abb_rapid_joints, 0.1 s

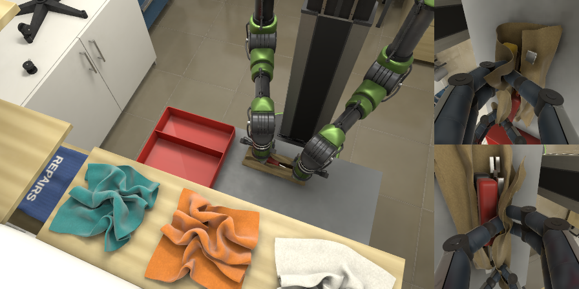R joints -19 -6 99 0 -76 -160, 380 -85 66, -41 9 -91, -91 -4 41, 0, tips 0 -7 144, 12 7 145, -12 6 145. L joints -22 0 92 6 -75 -158, 397 33 65, -45 -18 -87, 89 -9 -44, 0, tips 0 5 147, 12 -5 147, -12 -4 148. Torso joints 751. Base. Camera 951 33 1183, -42 -24 -88, -38 92 -8
T_ROB_R: MoveAbsJ [-19.1,-5.7,99.0,0.1,-76.4,-160.1], vmax, fine, tool0;
T_ROB_R: g_MoveTo 0.0;
T_ROB_R: Set_thumb [0.0,-6.7,143.5];
T_ROB_R: Set_index [11.5,6.9,145.4];
T_ROB_R: Set_middle [-11.5,6.4,145.1];
T_ROB_L: MoveAbsJ [-21.6,-0.1,92.0,6.1,-75.3,-157.6], vmax, fine, tool0;
T_ROB_L: g_MoveTo 0.0;
T_ROB_L: Set_thumb [0.0,5.0,146.9];
T_ROB_L: Set_index [11.5,-5.2,147.0];
T_ROB_L: Set_middle [-11.5,-4.2,148.4];
Set_torso [751.1];
Set_base [0.0,0.0,0.0];

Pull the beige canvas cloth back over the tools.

T_ROB_R: MoveAbsJ [-20.5,-10.0,103.7,-2.5,-70.5,-158.1], vmax, fine, tool0;
T_ROB_R: g_MoveTo 16.3;
T_ROB_R: Set_thumb [0.0,-20.7,145.5];
T_ROB_R: Set_index [11.5,19.9,146.4];
T_ROB_R: Set_middle [-11.5,20.4,146.1];
T_ROB_L: MoveAbsJ [-21.6,-0.2,92.1,6.1,-75.3,-157.6], vmax, fine, tool0;
T_ROB_L: Set_thumb [0.0,-7.3,141.2];
T_ROB_L: Set_index [11.5,2.7,143.2];
T_ROB_L: Set_middle [-11.5,7.0,143.6];
